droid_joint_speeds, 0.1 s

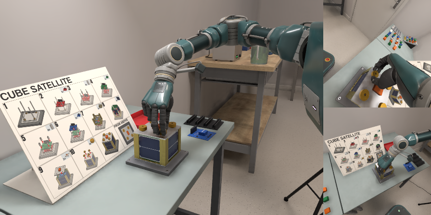R joints 102 51 -110 111 115 -45 -38, 460 -57 124, 1 0 -100, 7 100 0, 16, tips 17 31 124, 24 62 125, 6 63 125, -10 43 56, -22 42 51. Torso joints 629. Base. Camera 269 620 420, 26 -91 -31, -96 -27 -1

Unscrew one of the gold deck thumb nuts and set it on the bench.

[-0.32, -0.50, 0.42, -0.72, 0.50, -1.30, -1.83, 0.99, 0.000, 0.000, 0.000, 0.000, 0.000, 0.000, 0.000, 0.000, 0.000, 0.000, 0.000, 0.000, 0.000, 0.000, 0.000, 0.000, 0.000, 0.000, 0.00]
